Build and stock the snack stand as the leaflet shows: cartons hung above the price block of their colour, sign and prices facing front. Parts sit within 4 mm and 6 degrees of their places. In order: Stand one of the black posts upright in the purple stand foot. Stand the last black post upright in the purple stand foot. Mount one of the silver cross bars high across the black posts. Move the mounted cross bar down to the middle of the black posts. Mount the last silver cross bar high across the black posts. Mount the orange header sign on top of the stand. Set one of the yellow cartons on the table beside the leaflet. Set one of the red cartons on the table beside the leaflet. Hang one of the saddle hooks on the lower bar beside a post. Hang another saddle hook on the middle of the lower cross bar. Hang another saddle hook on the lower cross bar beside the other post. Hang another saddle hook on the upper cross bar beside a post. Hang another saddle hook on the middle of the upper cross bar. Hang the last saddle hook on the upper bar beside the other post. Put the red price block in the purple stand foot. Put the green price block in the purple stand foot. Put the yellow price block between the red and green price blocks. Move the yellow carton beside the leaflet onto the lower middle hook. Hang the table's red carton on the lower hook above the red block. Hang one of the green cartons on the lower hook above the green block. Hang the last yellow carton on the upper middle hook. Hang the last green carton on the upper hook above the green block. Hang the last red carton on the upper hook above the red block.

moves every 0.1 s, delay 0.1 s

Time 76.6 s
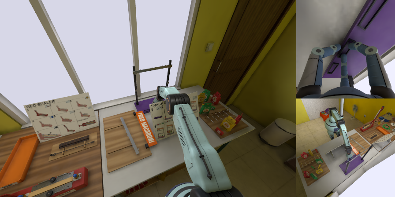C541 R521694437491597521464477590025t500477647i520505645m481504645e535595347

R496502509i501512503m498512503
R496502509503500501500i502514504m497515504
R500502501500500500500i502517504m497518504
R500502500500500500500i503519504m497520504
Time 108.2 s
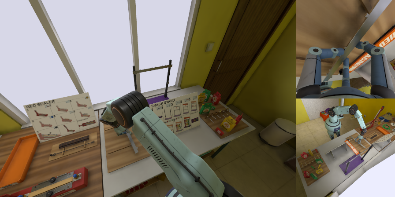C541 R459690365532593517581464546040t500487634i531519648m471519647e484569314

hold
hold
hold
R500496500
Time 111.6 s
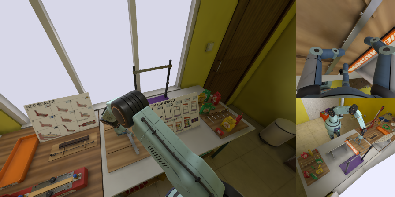C541 R459690364531594516581465547070t500490633i552530647m449530647e484569314

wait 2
R499502500
R499506500
R499511500
R499515500501500500500
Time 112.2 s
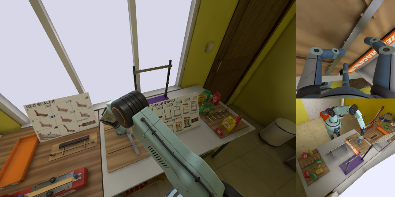C541 R459691365531594516581465547070t500490633i552530647m449530647e484570314

R499515500
R500511500
R500507500
R500503500
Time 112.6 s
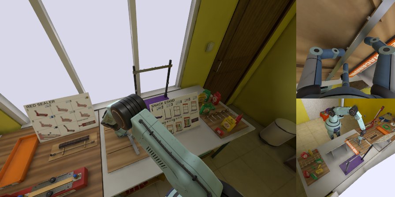C541 R459697365531593517581465547070t500490633i552530647m449530647e483574315

R500501500
hold
hold
Rt500504502
Rt500506500
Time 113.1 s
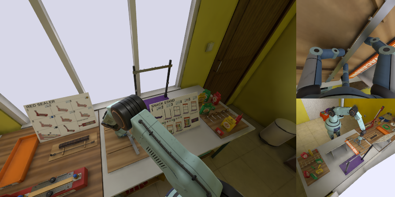C541 R459698365531594517581465547070t500490633i552530647m449530647e483574315

hold
Rt500506500
Rt500506499
Rt500506499
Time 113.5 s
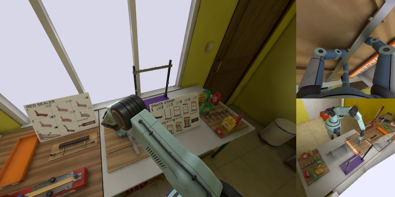C541 R459698365531594517581465547066t500497634i551530647m448530647e483574315

Rt500506499
Rt500506499i501498500m499498500
Rt500506499i501496500m499496500
Rt500506499i501493500m499493501
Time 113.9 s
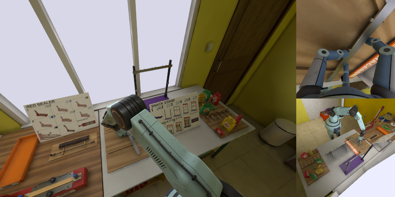C541 R459698365531594517581465547066t500501635i552532647m448532646e483574315

Ri500492500m500492501
Rt500506499i499492500m501491501
hold
hold
R500500500
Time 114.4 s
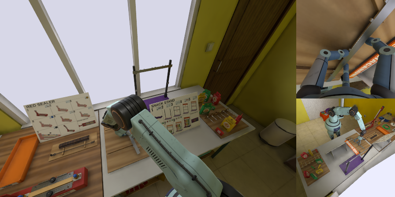C541 R459698365531594517581465547066t500501638i552532647m448532647e483574315

R500497500
R500494500
R500490500
R500487500
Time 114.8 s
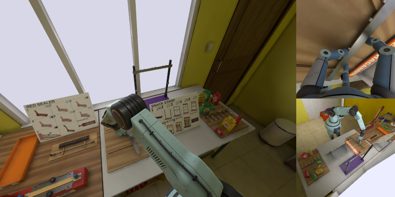C541 R459696365531594517581465547065t500499640i552532647m448531647e483573315

R500490500
R500494500
hold
R500499500
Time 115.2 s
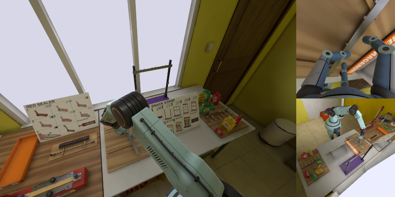C541 R459692365531594517581465547064t500507635i551525647m448524648e484570314

hold
hold
R500496500t500498500i496503500m502505499
R500490500t500487499i488498500m511500499
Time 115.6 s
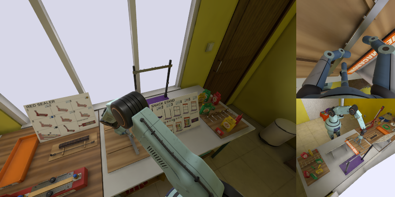C541 R459692364531594517581465547064t500507635i551525647m449524648e484570314

R499479501500501502500t500483498i488497500
R498470502499503504500i489495497m510495499
R497468504495508511500i489494491m510494493
R496471506492513518500i488493486m510494490
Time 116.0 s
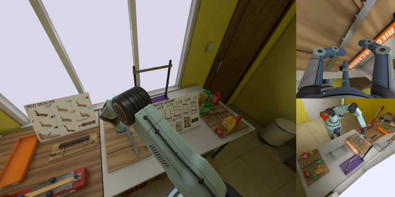C541 R458682365527595515584469544049t500491633i537522645m460523646e486564313

R495476510490516522500t500488500i490494490m511494488
R495480513490517523500t500483500i491495495m510495492
R494480519493518524500i491495499m510495496
R495476525495519525500t500494499i489494499m509495498
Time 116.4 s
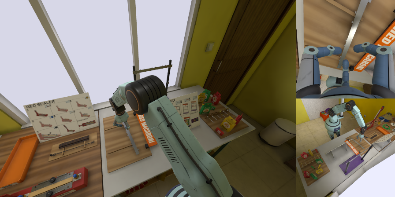C541 R455672369497600500597503524037t500478633i524514633m474515634e497555316

R498472532497519525500t500504499i489494499m511493499
R502468539500520525500t500513500i489494500m511494500
R507465544503521524500i495497500m510494500
R513462546505521522500t500509500i496497500m505497500
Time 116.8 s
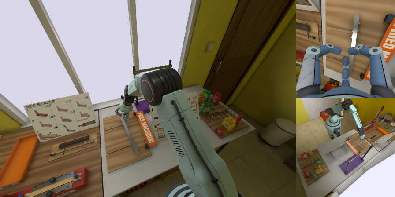C541 R453659384462592504592538496015t500482633i512507633m486508633e509550320

R519461547506520520500t500502500m503498500
R523463545506520517500t500499499i499499499m501499499
R528463544507520515500t500501498i496498497m505497497
R531464541507519514500t500503500i499500500m501500500
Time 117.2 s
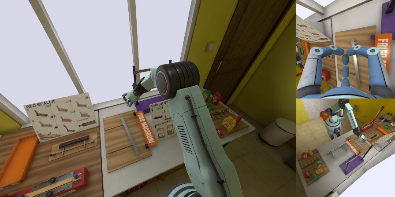C541 R461642404443578526574563474007t500486632i510505633m490505633e520545321

R535464539507518512500t500502499i497499498m503499498
R539466537507519511500t500504498i495497497m505497497
R541466534507519510500t500501501i501501501m499501501
R544467532507519509500
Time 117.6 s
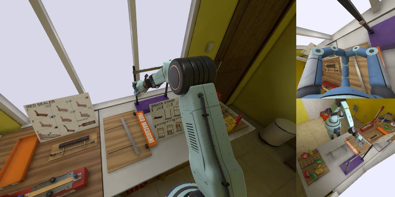C541 R477627422441564550552577463001t500490631i507504631m493503631e529540319

R546468529507518508500
R548469527507518508500
R549470526506518507500
R549471526506518506500
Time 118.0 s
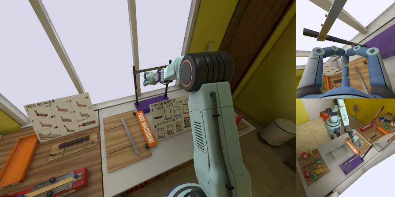C541 R498613435451551570532586460004t500490633i509505633m492505632e536536317

R545473529507516506500
R537477533507514506500
R518489534505509504500
R501498533503505502500
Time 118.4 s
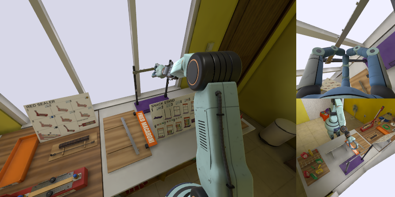C541 R516602448464540584515591463004t500490633i509506633m491505632e541536317

R494502524
R495502513
hold
hold
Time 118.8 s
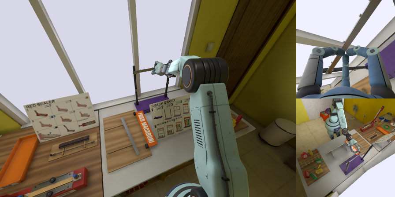C541 R515602456465539585514592464004t500490633i509506633m491505632e541542323

R499500500
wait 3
Ri502501503m498501503
Ri506503504m494503504
hold
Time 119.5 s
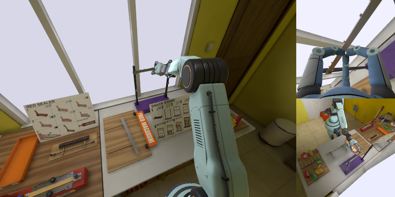C541 R514602457465539585514592464005t500490633i509506633m491506633e540543324

Ri506503504m494503504
Ri506503503m494503503
Ri506504503m494503503
Ri506504503m494504503
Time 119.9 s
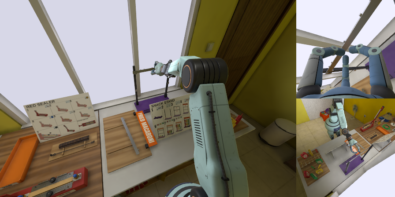C541 R514602457465539585514592464015t500490633i516509638m484509638e540543324

Ri506504503m494504503
Ri507504503m494504503
Ri507504502m493504502
Ri507504502m493504502
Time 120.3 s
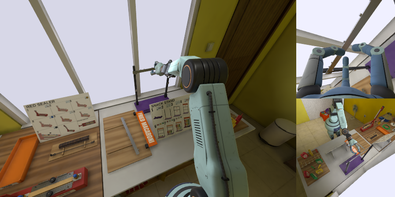C541 R514602457465539585514592464027t500490633i523514642m477514642e540543324

Ri507504502m493504502
Ri507504502m493504502
Ri507504502m493504502
Ri507504501m493504501
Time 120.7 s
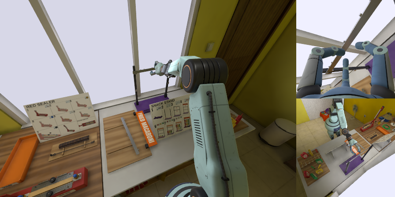C541 R514602457465539585514592464039t500490633i532519644m469518644e540543324

Ri507504501m493504501
Ri507504501m493504501
Ri507504501m493504501
Ri507504500m493504500
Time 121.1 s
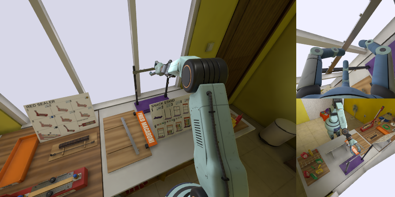C541 R514602457465539585514592464052t500490633i540523646m461523646e540543324

Ri507504500m493504500
Ri506503500m494503500
Ri505502500m495502500
Ri504502501m496502501
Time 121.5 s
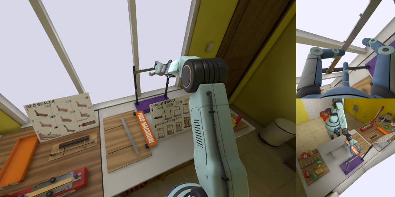C541 R514602457465539585514592464064t500490633i548528646m453528646e540543324

hold
Ri501501500
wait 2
R499500502
R498501504
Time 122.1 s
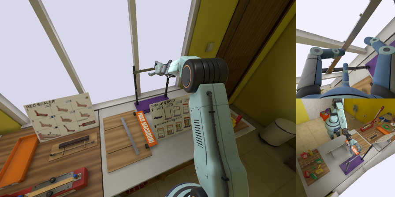C541 R514602457465539585514592464070t500490633i551530647m448530647e540543324

R496502507500500499500
R495502509
R495501510
R497501510
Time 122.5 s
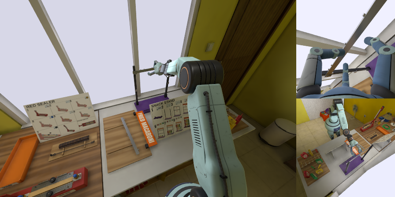C541 R513603460466539585514592464070t500490633i552530647m448530647e540545326

R497500509
R497500508
R498500505
R499499503
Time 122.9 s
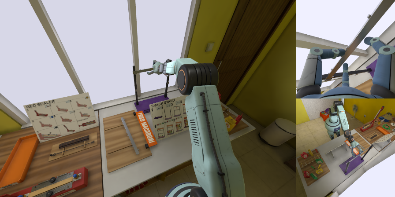C541 R511603464466539585514592464070t500490633i552530647m448530647e539549328

hold
R500500501
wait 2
Ri491495500m508495500
Ri490494500m510494500
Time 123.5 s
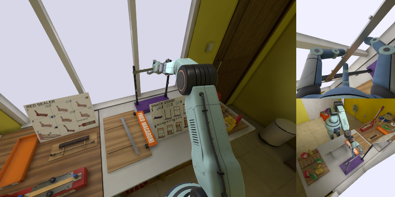C541 R511603464466539585514592464070t500490633i552530647m448530647e539549329

Ri490494500m510494500
Ri491495500m510495500
Ri491494499m510495499
Ri491494499m510495499
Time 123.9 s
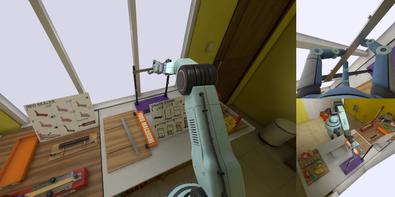C541 R511603464466539585514592464054t500490633i541524647m459524647e539549329

Ri492493499m509494499
Ri493494499m508493498
Rt500501499i496495499m507491498
Ri499497500m506490499
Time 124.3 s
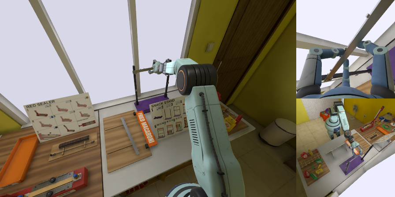C541 R511603464466539585514592464043t500488634i534520646m468520646e539549329

Ri500498500m504490499
hold
hold
hold
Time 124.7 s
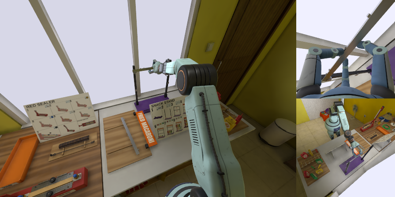C541 R511603464466539585514592464042t500487634i533520646m469517647e539549329

hold
R500499500
R500498500
R500497499
R500497499
R500498500
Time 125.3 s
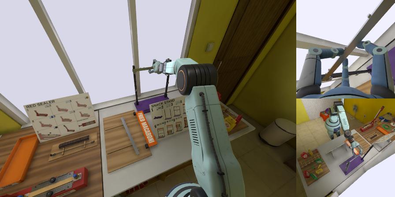C541 R511603464466539585514592464042t500487634i533520646m469516647e539549329

hold
hold
hold
hold
R500500500501500499500
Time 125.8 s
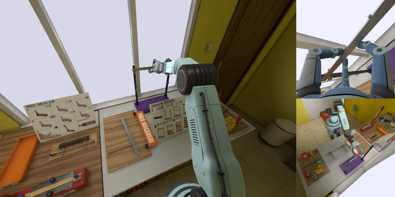C541 R511602464466539585514592464042t500487634i533521646m469516647e539549329

R499500500501500498500
R499500501501499498500
R499500501501499498500
R500501501501499498500
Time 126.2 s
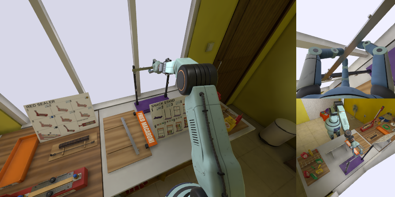C541 R511602464466539586517592465042t500487634i533521646m469516647e539549329

R499501500
R499501500500500499500
hold
R500500500
